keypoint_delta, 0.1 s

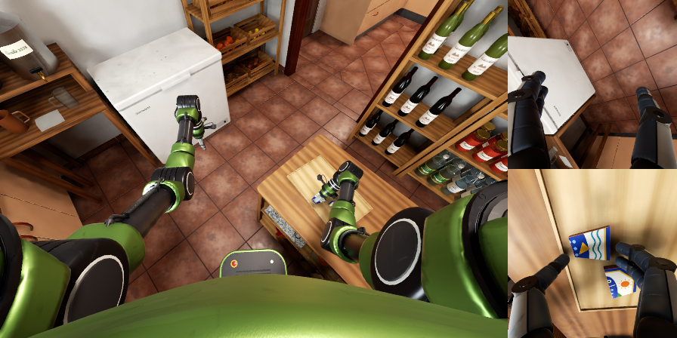R 350 951 334, 0 100 0, 84 0 54, 67, tips 0 -43 145, 12 42 147, -12 41 147. L -254 773 615, -2 88 48, 4 48 -88, 126, tips 0 75 145, 12 -74 147, -12 -74 147. Base. Camera 997, 0 88 47, 100 0 0

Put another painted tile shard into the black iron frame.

R498512500497500498504500502t500499500i500500500m500500500 L500500500500500501500500501 B500500500
